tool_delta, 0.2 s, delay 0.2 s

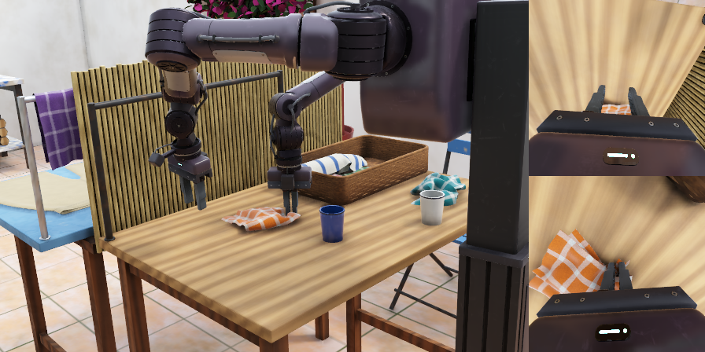R 42 569 1507, 1 100 0, 98 -1 -19, 7. L -190 471 1353, 4 99 16, -67 -9 73, 42. Camera 583, -2 29 96, 100 5 0

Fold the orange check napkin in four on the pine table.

R500500500500500500501 L500500500
